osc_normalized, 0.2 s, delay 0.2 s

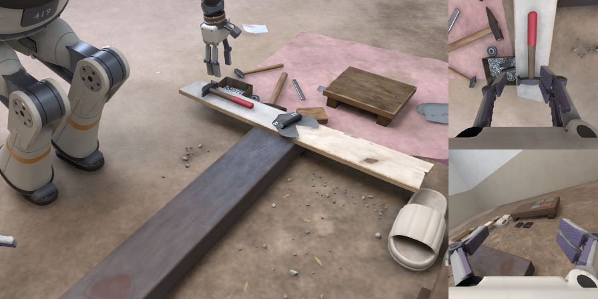R 456 -403 295, 84 54 -7, 48 -80 -35, 120. L 208 510 190, 8 9 -99, 0 -100 -9, 62. Camera 988 -572 908, -45 64 -62, 81 58 0

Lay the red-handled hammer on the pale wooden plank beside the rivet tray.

[0.000, 0.000, 0.000, 0.000, 0.000, 0.000, -1.00, 0.009, 0.030, 0.077, 0.072, 0.000, -0.001, -0.17]
